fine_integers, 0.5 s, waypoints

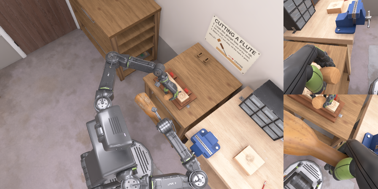R 306 39 1052, -44 11 -89, 88 23 -40, 0, tips 13 52 118, 20 40 121, 5 35 117, -11 44 118, -27 47 108. L 453 201 1017, -24 -25 -94, -76 64 3, 21, tips -17 -28 117, 21 -59 123, 5 -69 127, -9 -78 122, -28 -70 110. Base. Camera 107 -254 2278, 14 39 -91, 93 -37 -2
30556,3934,105186,-16979,-21048,2718,0,1286,5163,11767,2009,3956,12084,528,3486,11748,-1084,4395,11820,-2672,4678,10789,45318,20139,101654,11876,-25405,1754,2135,-1652,-2762,11667,2076,-5930,12306,543,-6863,12682,-935,-7817,12189,-2758,-6955,10953,0,0,0

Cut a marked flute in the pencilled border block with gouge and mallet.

30600,3979,105385,-16824,-20975,2466,0,1677,7729,10271,1703,1840,10670,467,3469,11781,-1128,4346,11851,-2632,4693,10790,50581,10826,97462,12991,-27654,2648,610,348,-6266,10667,1990,-4589,11743,471,-5455,12083,-940,-7347,12114,-2662,-6712,10934,-2,3,1
